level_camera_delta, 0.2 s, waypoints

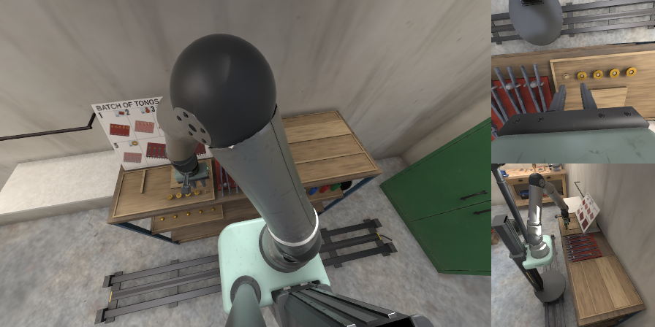R -190 612 283, 1 100 0, -98 1 -19, 28. Base. Camera 685, 0 85 53, 100 0 0

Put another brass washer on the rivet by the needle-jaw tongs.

R483514488500500501500
